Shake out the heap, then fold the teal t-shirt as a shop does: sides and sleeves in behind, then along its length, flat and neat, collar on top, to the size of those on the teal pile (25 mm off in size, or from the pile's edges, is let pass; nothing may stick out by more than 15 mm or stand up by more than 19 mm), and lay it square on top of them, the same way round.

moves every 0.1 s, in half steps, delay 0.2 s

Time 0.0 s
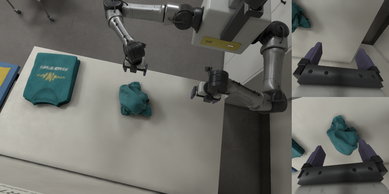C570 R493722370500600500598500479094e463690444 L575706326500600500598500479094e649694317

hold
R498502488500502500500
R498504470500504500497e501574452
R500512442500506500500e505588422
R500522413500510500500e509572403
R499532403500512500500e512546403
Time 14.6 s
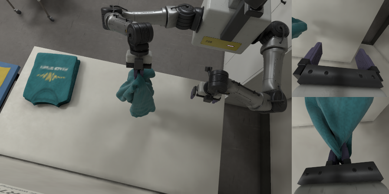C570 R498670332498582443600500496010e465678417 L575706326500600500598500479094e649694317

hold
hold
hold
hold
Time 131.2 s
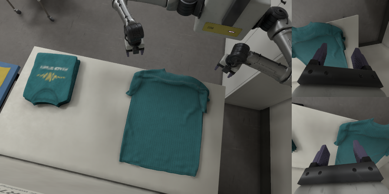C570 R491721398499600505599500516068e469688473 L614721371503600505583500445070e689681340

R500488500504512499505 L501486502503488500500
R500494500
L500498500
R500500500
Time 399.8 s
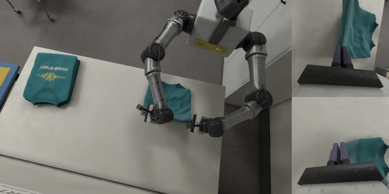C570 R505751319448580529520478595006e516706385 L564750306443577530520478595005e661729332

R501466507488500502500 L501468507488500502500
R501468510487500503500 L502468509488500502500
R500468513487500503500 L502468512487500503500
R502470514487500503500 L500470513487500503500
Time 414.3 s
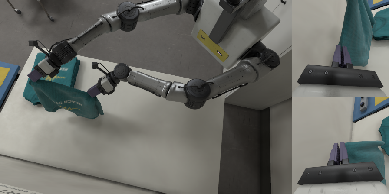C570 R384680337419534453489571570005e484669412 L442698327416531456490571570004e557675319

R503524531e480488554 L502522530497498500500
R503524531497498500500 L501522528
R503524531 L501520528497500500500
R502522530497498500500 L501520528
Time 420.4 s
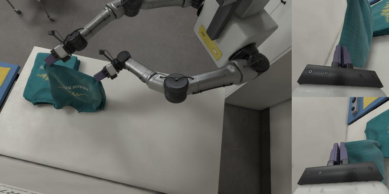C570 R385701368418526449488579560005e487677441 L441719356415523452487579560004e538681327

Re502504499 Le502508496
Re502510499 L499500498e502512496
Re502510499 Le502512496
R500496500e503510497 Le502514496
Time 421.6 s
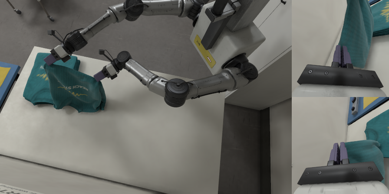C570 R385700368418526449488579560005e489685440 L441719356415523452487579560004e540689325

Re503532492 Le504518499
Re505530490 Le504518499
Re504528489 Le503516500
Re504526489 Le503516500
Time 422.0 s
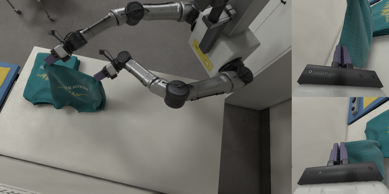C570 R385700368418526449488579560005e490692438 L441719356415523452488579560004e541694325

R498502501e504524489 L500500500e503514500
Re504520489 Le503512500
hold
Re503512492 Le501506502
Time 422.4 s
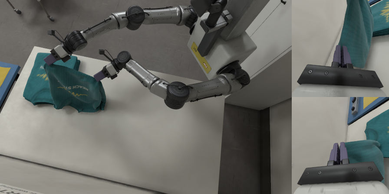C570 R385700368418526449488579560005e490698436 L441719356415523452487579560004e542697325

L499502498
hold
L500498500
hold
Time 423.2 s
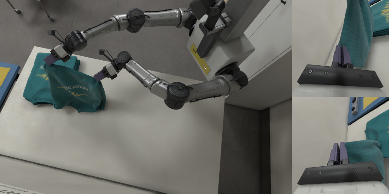C570 R385700368418526449488579560005e491700435 L441719356415523452487579560004e542698325

hold
hold
hold
hold
hold
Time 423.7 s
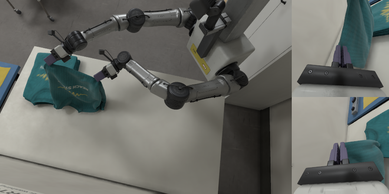C570 R385701368418526449488579560005e491700435 L441719356415523452487579560004e542698325

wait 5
R498504507 L498504504
R498510513499502498500 L498510510
R495518525497502500500 L497516518497502500500
R496524535497504500500 L497522524496504498500
R495530541496504498500 L495526525496504498500
R496532538 L494526526497504497500
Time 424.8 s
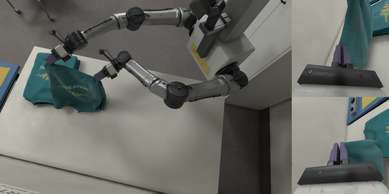C570 R384703370418526450489580559005e490700439 L441721357415522452488580559004e541700327

R494532536497502497500 L495524525499504498500
R496530535497504497500 L495524525497504500500
R496530535496504498500 L494524524496504498500
R494532536496504498500e493514538 L492524525496504498500
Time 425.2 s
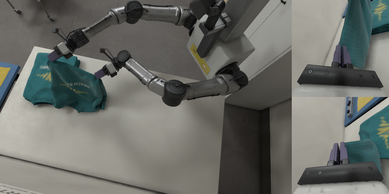C570 R383709379417526451491581558005e488699449 L440726363414523454491581558004e539702330

R493534535496504498500 L494526526496504498500
R494534534496504498500 L495526525496504498500
R495534531495502497500 L494526524496504495500
R495534531493502495500 L494526524495504494500
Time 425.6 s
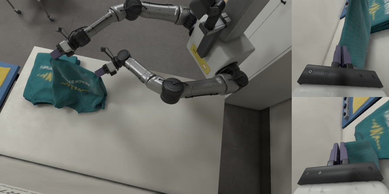C570 R382716386416526453494583556005e487701457 L438731368413522456493583556004e538706334

R493534532493502495500 L494524524493502495500
R493536532495502497500 L495524525495502497500
R495536531495502497500 L495526525495502497500
R495536531495504497500 L494526524493502495500
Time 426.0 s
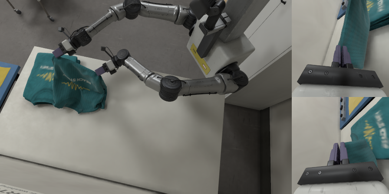C570 R381723393415526453498585552005e486705463 L437737373413524457498585553004e536709339

R495536531495502497500 L494526524493502495500
R493538529493502495500 L494524524495504497500
R493536529493502495500 L494526524495504497500
R493538529495502497500 L494526524493502495500
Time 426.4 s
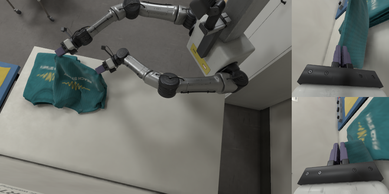C570 R380731400415526454501587549005e485711468 L436742379413525458501587549004e535712345

R493538529495502497500 L494526524493502495500
R493538529495504497500 L494524524495502497500
R494536524496504495500 L496524520495502497500
R496532520496502495500 L496520517495502497500
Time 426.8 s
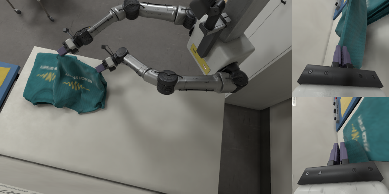C570 R378739406415527454504589545005e485716472 L434748384413525458504589545004e534716351

R496522514 L496514511
R498514510497500500500 L498508510499502498500
hold
hold
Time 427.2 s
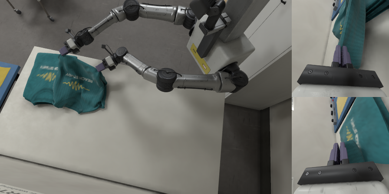C570 R377746410415528455507590542005e485720474 L433752387413526458507590542004e534719355

L499500498
hold
hold
hold
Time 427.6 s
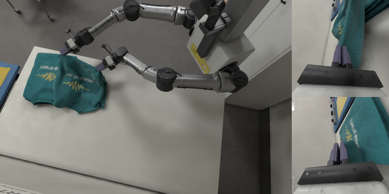C570 R377747411415527455507591542005e485721474 L433753388413526459507591542004e534720356

hold
R499500498
R499500496 L500500497
R498500491 L501500492500498500500 B500500498
R498500486500498500500 L502500487 B500500495
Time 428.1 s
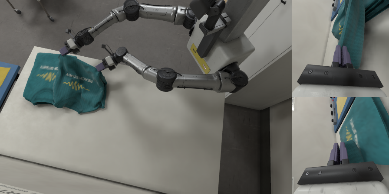C570 R377747411415527454507591542005e485721474 L433753388413526459507591542004e534720356

R502500480 L503500485500498500500 B500500493
R502500475500498500500 L502500480500496500500 B500500492
R500500469500496500500 L503500476499496498500 B500500491
R500500466500496500500 L505500475499496498500 B500500490
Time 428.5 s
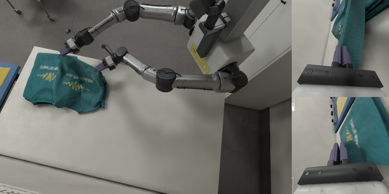C570 R377746411415527455507591542005e486721473 L433753388413526459507590542004e533719355

R500498460499496498500 L504500471500496500500 B500500489
R502500459499496498500 L505500469500494500500 B500500488
R502498456500494500500 L506500466500494500500 B500500487
R501502457502494499500 L506500466500494500500 B500500486
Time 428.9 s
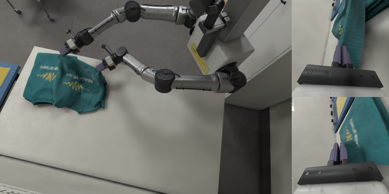C570 R377747410415528455507591542005e487720470 L433753387413526459507591542004e532718353

R501500455500494500500 L504500468500496500500 B500500486
R499498456500496500500 L504500465500494500500 B500500487
R501500457500496500500 L504500468500494500500 B500500487
R500496460500496500500 L505500469 B500500488
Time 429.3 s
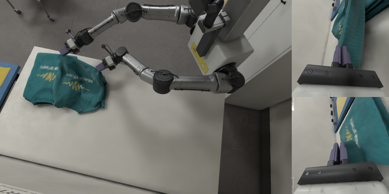C570 R377747411415528455507591542005e489716465 L433753387413526459507590542004e529718352

R501502465500496500500 L505500472500496500500 B500500489
R501498467500496500500 L503500476500496500500 B500500490
R501502473500496500500 L503500479500496500500 B500500491
R499498477 L503500485 B500500493
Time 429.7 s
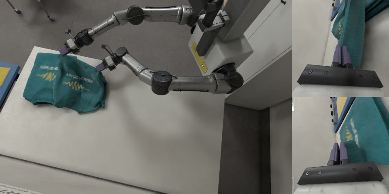C570 R377747410415528455507591542005e491714458 L433753387413526459507590542004e527717350

R500502482500498500500 L502500487500498500500 B500500495
R501500489 L502500490 B500500496
R499500496 L500500494
hold
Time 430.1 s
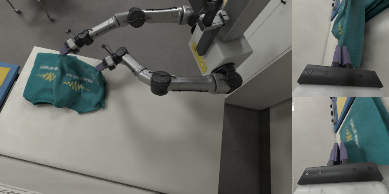C570 R377747411415528455507591542005e492716456 L433753388413526459507590542004e526716349

hold
L500500500
R500500500
hold
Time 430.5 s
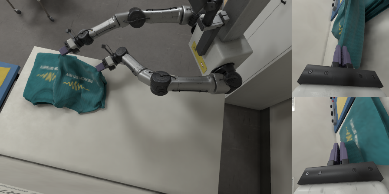C570 R377746411415528455507591542005e493716455 L433753388413526459507590542004e526716349

hold
R500502503 L501502504
R500504506502500499500 L502504509503500500500
R502510512504500499500 L504510520506500498500
R501514517506498500500 L505516530510500497500
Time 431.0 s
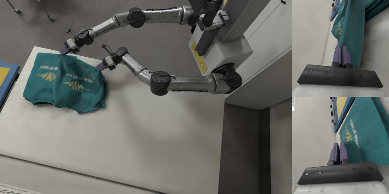C570 R377747411415528455507591542005e493716456 L433753388413526459507590542004e526716349

R500518521507498499500 L506520537512500495500
R501520520506498498500 L507522539512502495500
R500518516506498498500 L507522536513502497500
R500520516507500499500 L506522535513500497500
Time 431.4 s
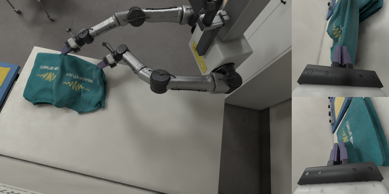C570 R377750415416530455507588546005e492717458 L434757395413532461510587549004e526719352

R502522514507500499500 L506522535512500495500
R500522516507498499500 L506524535510500497500
R499522514507498499500 L504526533512500498500
R501522510507500499500 L506528535513500497500
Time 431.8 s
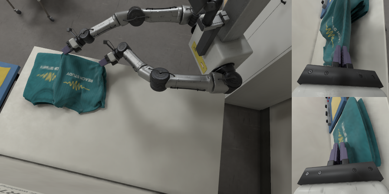C570 R377754418416533456508586550005e492718460 L435761402414537465512582557004e526722357

R501524510507500499500 L505528530513498497500
R500524513507498499500 L504528533513498497500
R499524511 L503528529513498497500
R499520508504500499500 L504524526512500498500
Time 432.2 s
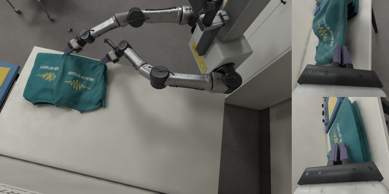C570 R377759420417536457508583555005e492720460 L436767409415542467513576564004e526727362

R501518504504500499500 L503520519509500498500
R501510502 L502512512
R500506503503500500500 L501506507503500500500
L500502503503500500500
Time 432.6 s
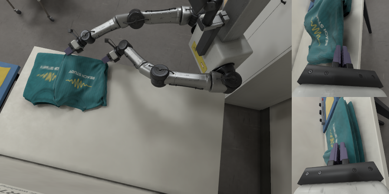C570 R377763422418538458508581557005e492724460 L437772414416546470514571569004e527731367

hold
hold
hold
R500500500
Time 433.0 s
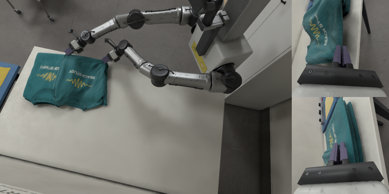C570 R377764422417538458508581558005e492724460 L437773414416546471514570570004e527731367

R500500500500500500527 L501500502500500500534
hold
R501498502
R509496511 L511496507
R523492520 L527488514500500500521
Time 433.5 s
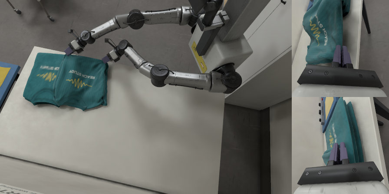C570 R377764422417538458508581558005e492724460 L437772414416546471514570570004e527731367

R537482529499500498500 L542476519499502496500
R552472530500500497506 L554462520496504493500
R553466516499504490500e514422559 L552454508494508484493
R544466499500510482491e514398498 L543452498491514477490
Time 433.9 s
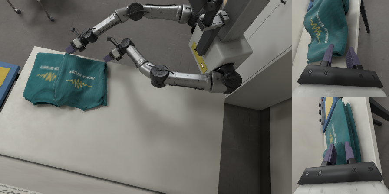C570 R382762426417538458508581558031e492718473 L442770417416547471515570570038e526729365

R527466495500514482500e513414478 L528458487491514477500
R519474497500512484500e509450492 L518466487494510481500
R518484500501510483500e509468498 L515474493495510485500
R518484500501508486500e508468494 L515476495495510485500
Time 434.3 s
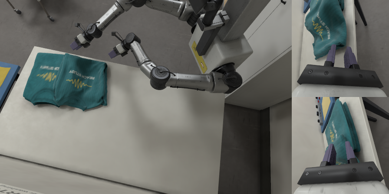C570 R391754427419546463519580557024e495701479 L452760417421556475530571564026e526720358

R520478496500508484496e509462489 L514468485493510482494
R522464492500512479500e512464498 L515454474492512478500
R524454488500516476495e508480509 L514444461491516474495
R524452488499516474500e503494513 L509438453491518471500
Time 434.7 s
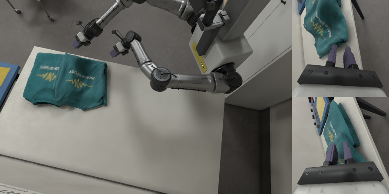C570 R395750427422554469532577555019e497694478 L455754415426564478543569559020e526714353

R517450489500516476497e501502504 L506440445491516471496
R509454489500514479500e496506493 L499444440492514475500
R504464489500510482500e497508487 L494456447493512482500
R502474490500506487500e497506487 L493468461495508488500
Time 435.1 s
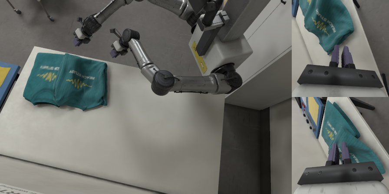C570 R399742425429566476549571551011e498691480 L457743407437575482560563549011e527705344

R502488496500504494500e498502491 L497484479496504493500
Re499502498
R500498500 L500500500500500500503
hold
